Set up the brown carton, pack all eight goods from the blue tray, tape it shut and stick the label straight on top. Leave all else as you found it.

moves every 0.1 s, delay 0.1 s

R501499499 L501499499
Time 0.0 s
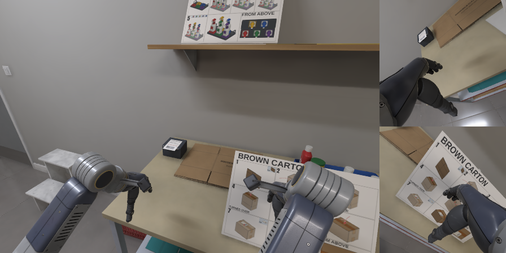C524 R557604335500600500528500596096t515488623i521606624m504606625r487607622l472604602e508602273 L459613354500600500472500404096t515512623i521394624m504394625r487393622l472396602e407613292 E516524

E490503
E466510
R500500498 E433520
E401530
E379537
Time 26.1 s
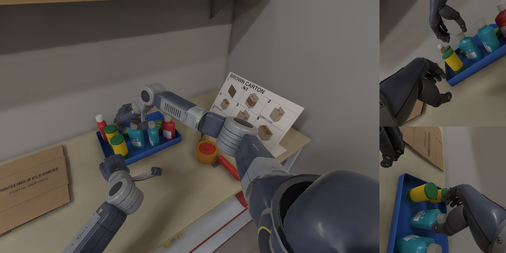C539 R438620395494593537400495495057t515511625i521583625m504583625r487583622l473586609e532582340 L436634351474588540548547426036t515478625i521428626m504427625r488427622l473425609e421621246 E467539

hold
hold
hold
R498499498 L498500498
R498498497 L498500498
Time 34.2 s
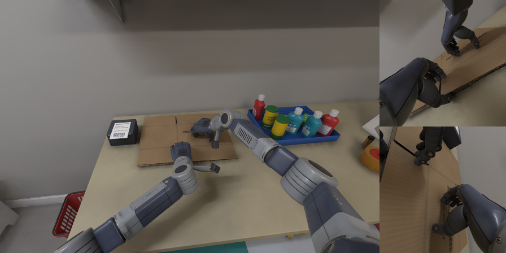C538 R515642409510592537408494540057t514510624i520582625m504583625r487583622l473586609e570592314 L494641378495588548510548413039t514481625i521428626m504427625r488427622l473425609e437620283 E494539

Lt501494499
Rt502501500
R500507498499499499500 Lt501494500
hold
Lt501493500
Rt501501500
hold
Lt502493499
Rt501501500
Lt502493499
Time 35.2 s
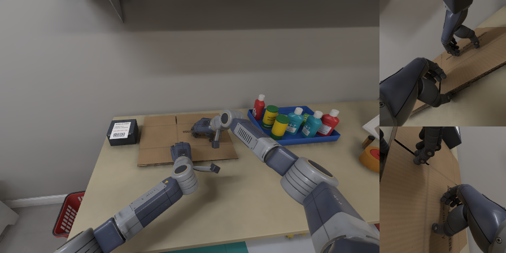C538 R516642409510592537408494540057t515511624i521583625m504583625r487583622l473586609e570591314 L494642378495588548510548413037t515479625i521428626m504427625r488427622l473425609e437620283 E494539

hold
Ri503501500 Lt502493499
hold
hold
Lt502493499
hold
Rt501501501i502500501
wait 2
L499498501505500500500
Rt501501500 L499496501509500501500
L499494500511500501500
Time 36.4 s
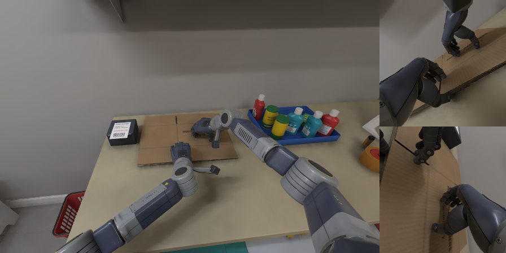C538 R516641409510592537408494540057t515511625i521583626m504583625r487583622l473586609e570591313 L494641378494587550510550414036t515479624i521428626m504427625r488427622l473425609e436620282 E494539

L499492499513500501500
L500492499515500501500e497504494
L500493500515500502500t501492499e498502497
Ri502500500 L501494502514500502500
L504495504512500501500t502489499
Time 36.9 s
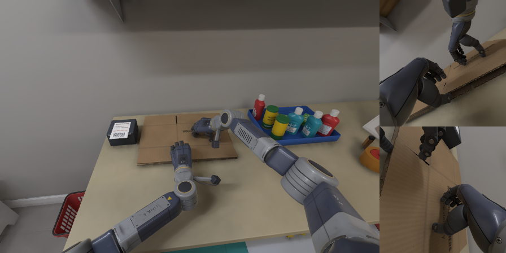C538 R516641409510592538408494540057t515512625i521584626m504583625r487583622l473586609e570591313 L494638378492571570508570429039t515482625i521428626m504427625r488427622l473425609e435623278 E494539

L508495507508500500500t502489498
Rt501499499 L510494510502500500500
Ri502499500 L508486513496500499500
L505478514492500499500
Rt502499500i502498500 L501472515490500499500
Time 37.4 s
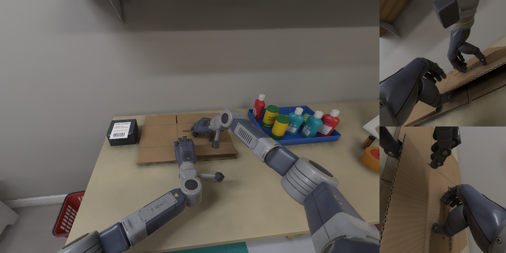C538 R515642409510592538408493539057t515511624i521584625m504583625r487583622l473586609e570592313 L497635382491567574508574433035t514478624i521428626m504427625r488427622l473425609e438621282 E494539

L499473514489500498500t503492499
L500488501t503491499
L503506486
Rt502500501 L502519484500500500500t502491499
L501522492e499505495
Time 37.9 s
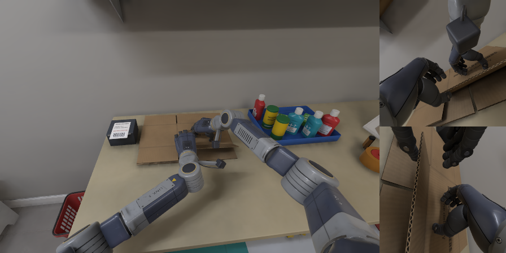C538 R515642408510592538408493539057t515511624i521584625m504583625r487583622l473586609e571592313 L498631383493576564509565424034t516476624i521428626m504427625r488427622l473425609e440618285 E494539

L499519505
L497514514t501498499
Ri501497500 L497508517t500500499
L498503515t500502500
Rt503499500 L498499509t499502501
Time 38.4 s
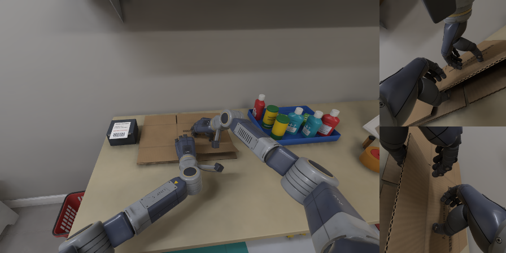C538 R515641409510592538408494539057t514511624i521583625m504583625r487583622l473586609e570591313 L498638387493576564509565424030t517473623i521428626m504427625r488427622l473425609e441617286 E494539

Ri502497501 Lt499502501
Lt499502501
Li500506500m500504500r500504500l500505500
Lt499500500m500505500r500505500
Li500507500m500505500r500505500l500505500
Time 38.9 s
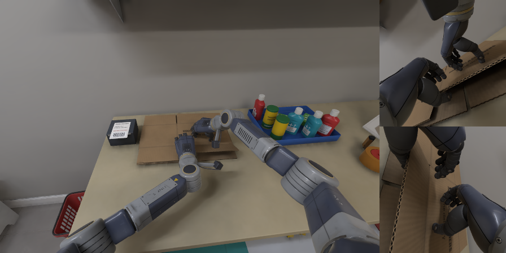C538 R515641409509592538408493539057t515511624i521583626m504583625r487583622l473586609e570591313 L497638390493576564509565424033t516478625i521431626m504430625r488429622l472427609e441616287 E494539

Rt503499500 Li500507500m500505500r500505500l500505500
Li500507500m500505500r500505500l500505500
Li500507500m500505500r500505500l500505500
Ri501497500 Li500507499m500505500r500505500l500505500
Li500507499m500505500r500505500l500505500
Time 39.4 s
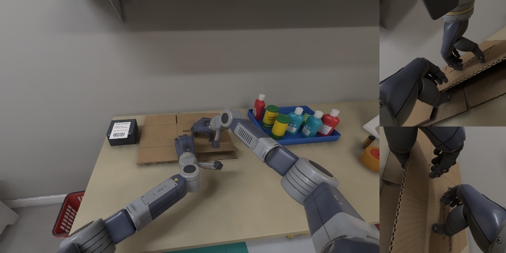C538 R515641409509592538408493539057t515511624i521583626m504583625r487583622l473586609e570592313 L497638390493576564509565424023t515478624i521442626m504438625r488437622l472435609e441616287 E494539

Li500506500m500505500r500505500l500504500
Li500504500m500505500r500505500l500505500
Lm500505500r500505500l500505500
Rt504500501 Lm500505500r500505500l500505500
Ri502497499 Lt500496500i500501500m500500499r500507500l500507500
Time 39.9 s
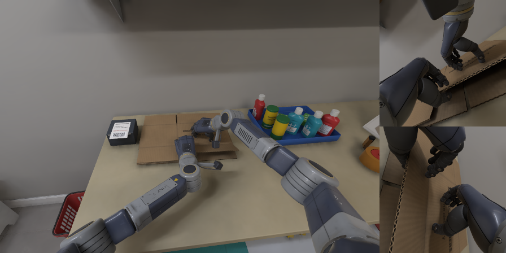C538 R515641408509592538408493539057t515510624i521583626m504583625r487583622l473586609e570591313 L497638390493576564509565424016t515478624i521449625m504446626r488445622l472443609e441616287 E494539

Lt500486497i499505498m500501498r500506500l500507500
L500500500t502473492i499512494m500504497
Ri501498500 Lt503464486i498517491m500508496l501502500
Lt503470487i498518491m501507497r501507496
Lt503470487i497521490m501507498r502509496
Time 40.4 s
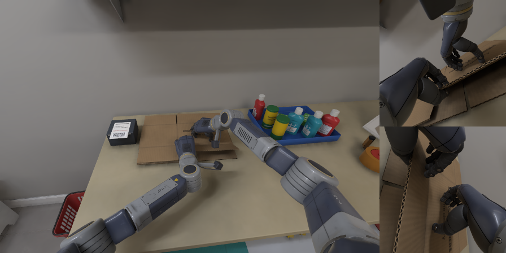C538 R515641409510592537408494539057t515511625i522582625m504583625r487583622l473586609e570591313 L497638390492576564509565424000t516466622i522452624m504450622r487451622l472451609e442616287 E494539

Ri501498501 Lt503469486i497522489m501508497
Rt504500500
Ri500499501 Lt504468485r501507496
R501505497t502502499i500495500m500496500r500496500l500497500
R501493497t501510500i500488500m500488500r500488500l500489500 L500502497
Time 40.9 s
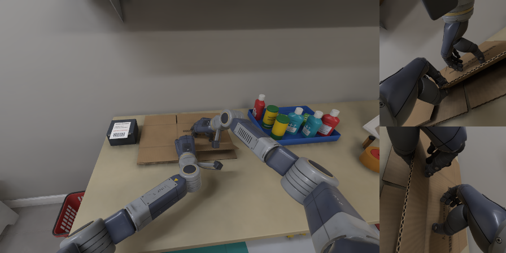C538 R515641408510592538408494539056t515511625i521582625m504583625r487583622l473585609e570591313 L497638390493576565509565425000t516467623i520454624m506452623r488452622l473451609e441616287 E494539

R503479497499501500500t500512500m500488500r500488500l500489500 L499502495498501500500
R514468491502505504500t500511500i500495500m500495500r500494500l500490500
R527466484504510508500t499503500i500496500m500496500r500495500l500497500e541502481 L499501496
R532468479505512510500t500503500m500497500l500497500 L500501497499499500500
R531470477506512510500t501512497i499492498m500495499
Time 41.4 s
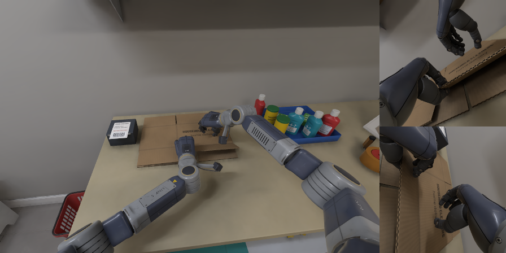C538 R523629403507592540413486548032t515523625i521570625m504570625r487570622l473572610e582591308 L497638388493576565508565424000t516467623i520454624m506452623r487453621l473451609e440617286 E494539

R529475472506511511500t500502500i500499500m500499500
R527479468505511511500
R524483463505512510500i500503501 L499495499496500499500
R520486459505512510500e516527455 L498487499493500499500
R518489456505511510500e508530452 L498476498490500499500
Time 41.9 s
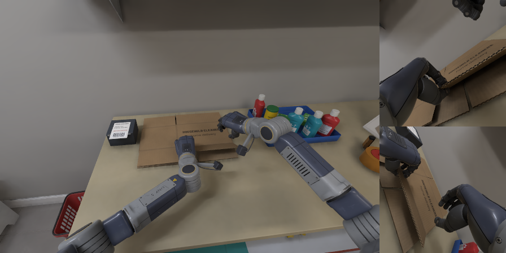C538 R538616387498587549431463562028t515525625i521568625m504568625r487568622l473571610e599601287 L497637388494578562508562422000t516467623i520454624m506453623r488454621l473451609e440617286 E494539

R517489456505511510500e498533450 L498467498487499499500
R514485457505512510500e490533452 L499457498483499498500
R511480460505512510500 L500451498479500497500
R504471469505511510500 L500448499477500497500m499506496r501504498
R497462480505511510500 L500448499476500498500e517450530
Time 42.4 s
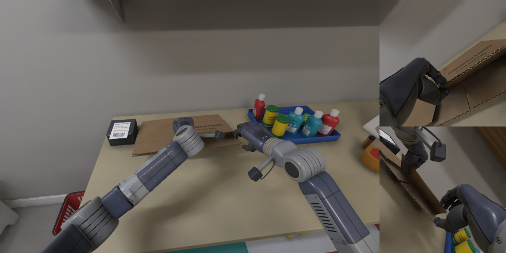C538 R546607365493580560456444570028t515525625i521568625m504568625r487568622l473571610e597619261 L497616387496593537511537408000t516467623i520454624m505453623r488454621l473451609e442607295 E494539

R489459492504512510500 L500452499477501498500e518447526
R482460500505512510500 L499458499479500497500
R472467508505512510500 L499467499482500498500m501505497r501503499
R467475511505511510500 L499474499485500498500
R477486508504507506500 L499485498491500499500
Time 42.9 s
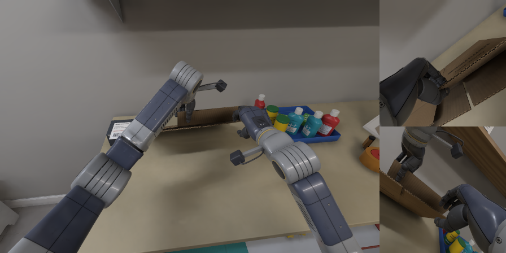C538 R537587364492573568484432571028t515525625i521568625m504568625r487568622l473571610e587622271 L497594386500600500511500401000t516467623i520453624m503453622r488455621l473451609e452581307 E494539

hold
L499499498499500500500
hold
hold
R499504510498496500500e509493505 L499500499
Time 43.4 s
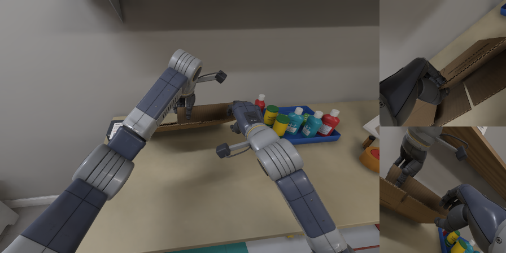C538 R533584366493571570489429570028t515525625i521568625m504568625r487568622l473571610e583622277 L497592385500600495511495401000t516467623i520453624m503453622r488455621l473451609e454576308 E494539

R500510521496493499500t500502500i500499500r500498500l500498500
R500518526497495499500t501507499i500497500m500498500
R497523525t500502500i500499500m500499500
R495524523i500499500m500498500 Lt503468485m502505497r500501499
R495520521m500499500
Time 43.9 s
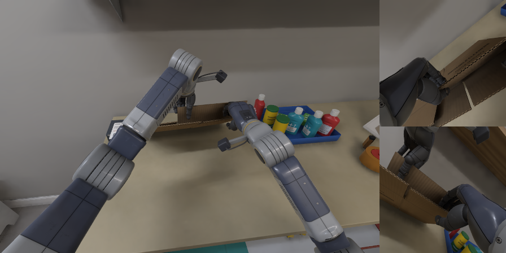C538 R533593378489574567484432572023t515529624i521566625m504567625r487567622l473569610e585620278 L498592385500600495511495401000t516467623i520453624m503454622r488455621l473451609e455575308 E494539

R496512512
Li498522488
hold
Rt500505500i500495500m500496500r500495500l500495500
Rt500506500m500495500r500494500
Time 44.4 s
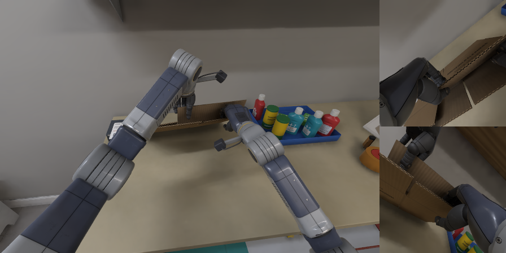C538 R532597382489573567484432572023t515528625i521566625m504566625r487566622l473569610e583621278 L498592385500600495511495401000t517467623i520453625m504454622r488455620l473451609e455575308 E494539

Ri500494500m500495500r500494500l500494500
Rt500505500i500494500m500495500r500494500l500494500
Rt500505500i500494500m500495500r500494500l500494500
Rt500505500i500494500m500495500r500494500l500494500
Rt500505500i500499500m500495500r500494499l500494500 L499499499499500499500
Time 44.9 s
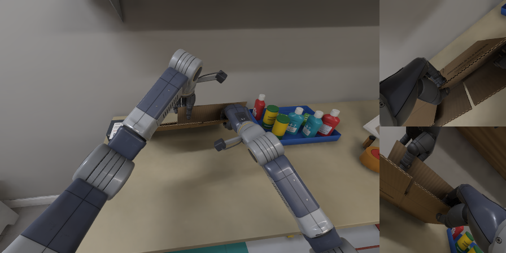C538 R532597382489573567484432572006t515536625i521557626m504557625r487556622l473559610e583621278 L498592385500600495511495401000t517467623i520453624m504453622r488455620l473451609e455575308 E494539

Rt500505500m500495500 Lt502468485m500506496r500500501
R500498498t500507498i500494498m500498499r501498499l500495499 L500497497
R505488490502504501500t502521491i499486495m500495497r501497499 L505490491498500499500
R510477481502506501500t504533482i499481492m501492495r501495498 L510481483496500499500r500502499
R514468477495504500500t505537478i498480490m501490494r501494497l501498499e514483513 L514473477494500499500
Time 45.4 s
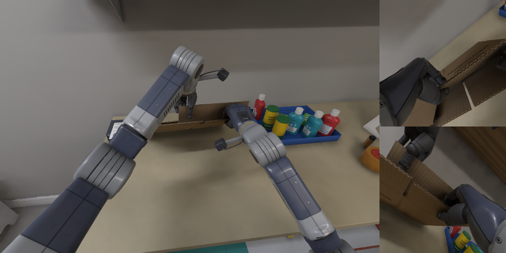C538 R534594380491572568487431571000t515540625i520553625m504554625r487553622l472552609e583622277 L500589383501600493511493401000t516467623i520453624m503453622r488454622l473451609e456575308 E494539

R517464478488502499500e525465528 L517470474494500499500
R517467480486501498500t506537479m500491495e524461531 L516473476494500499500
R513473484488500498500i498482492e517465526 L513478481495500500500
R506483490492500499500m500491496 L507487488t502469486i497523487r501502499
R500493496497501500500 L501495494
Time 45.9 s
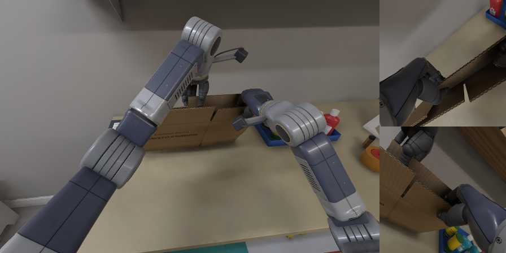C538 R542579369494584554486446583000t516540624i522552625m504553625r487553622l472554610e592607288 L508576372501599484511484402000t516466623i520453625m503453622r487454621l473451609e462565308 E494539

L498499498499500499500
hold
L500499498
hold
R499497499i497482491l502495498e499498500 L500496498e499497500
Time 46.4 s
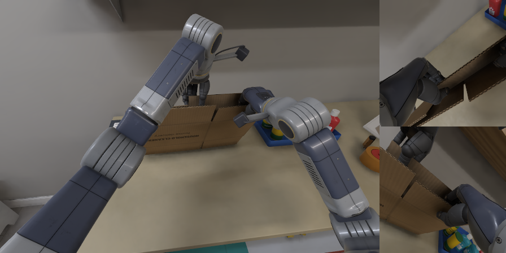C538 R542578369494585552486447584000t516540624i522552625m504553625r487553622l472554610e593605290 L508576372502599483511483402000t516466623i521453625m503453622r488454622l473451609e463564308 E494539

R499493500e499493500 L500492498e499493500
R498488500e499489501 L499487498e499488500
R498484499e499485501 L499483498e500484500
R499479499e499481502 L499479498e501480500
R499475500e499477504 L499475498e501477500
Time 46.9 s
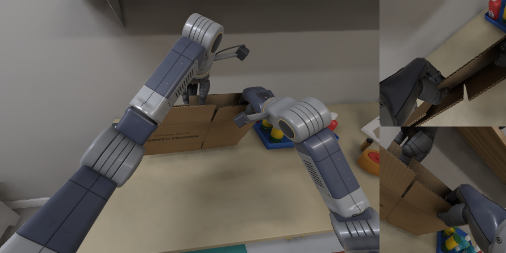C538 R542578369494585552486447584000t515540624i520552625m504553625r487553622l472554610e593606290 L508575371502599483511483402000t516466623i521453625m503453622r488454622l473451609e463565308 E494539

R499475500e499477504 L499474498t501470486m502507496e501476500
R499477500e499479502 L499477498e501478500
R499480500e499480501 L499480499e500480500
R498480500e499481501 L499480499e500480500
R498479500e499480501 L499478498e500480500
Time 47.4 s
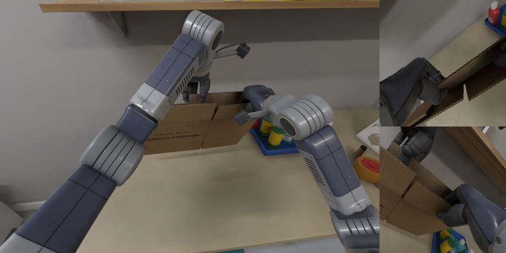C538 R542577369494585552486447584000t515540624i520552625m504553625r487553622l472554610e594605291 L508574372502599483511483402000t516466623i521453625m503453622r488454622l473451609e463564308 E494539

R499478500e499479501 L499477498e500479500
R499479499e499480500 L499479498e500480500
R499479499e498480501 L499479498e500480500
R498480500e498481501 L499479498e500480500
R498479500e499480502 L499478498e500479500
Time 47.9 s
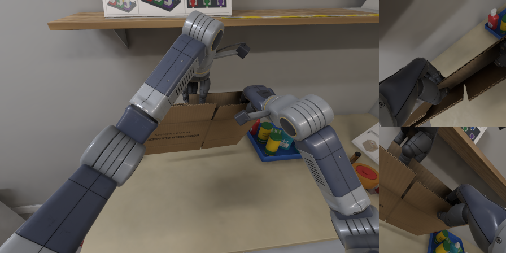C538 R542577369494585552486447584000t515540624i520552625m504553625r487553622l472554610e594604291 L508574371502599483511483402000t516466623i521453625m503453622r488454622l473451609e463563308 E494539

R498479500e499480501 L499479498e500480500
R498478500e499480501 L499478498i497524486m502508495e500480500
R498478500e498480501 L499478498e500479500
R498478499e499480501 L499478498m501507496e500479500
R498479499e499480501 L499479498m498505497e500479500
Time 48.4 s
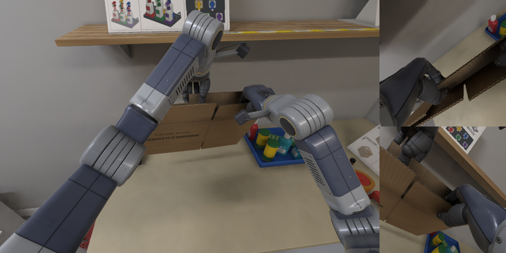C538 R542577369494585552486447584000t515540624i520552625m504553625r487553622l472554610e593605291 L508574371502599483511483402000t516466623i521453624m507453622r488454621l473451609e463564308 E494539

R499480500e499481500 L499479498e500480500
R499479500e499480500 L499478498e500479500
R499478500e499479501 L499478498m501507496e500479500
R498478499e499479501 L498478498e500479500
R498478499t505536480m501492496l503495498e499479501 L498478498e500479500
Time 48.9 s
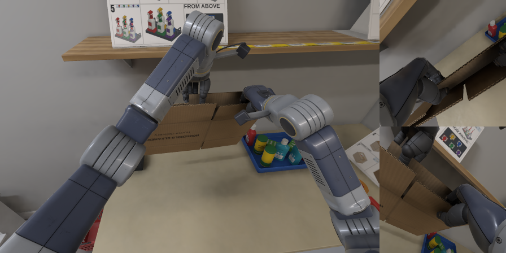C538 R542577369494585552486447584000t515540624i520552625m504553625r487553622l472554610e593605290 L508574371502599483511483402000t515466623i521453625m504453622r488454622l473451609e463564308 E494539

R498480499e499480500 L499479498e500480500
R499483500e498483498 L499483498e499482500
R499488500e498488497 L499488498e499487500
R498493499e498494499 L499493498e499493500
hold
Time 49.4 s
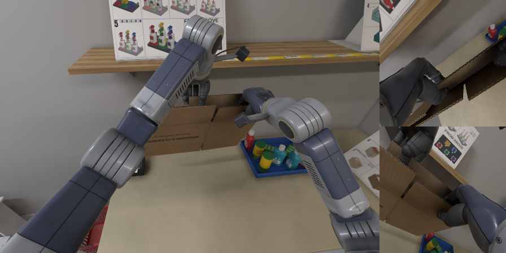C538 R542579369494585552486447584000t515540624i520552625m505553625r487554622l473554610e593606289 L508576371502599483511483402000t515466623i521453625m505453622r488454622l473451609e463565308 E494538

L499498499
hold
hold
hold
B498502499
B490509494
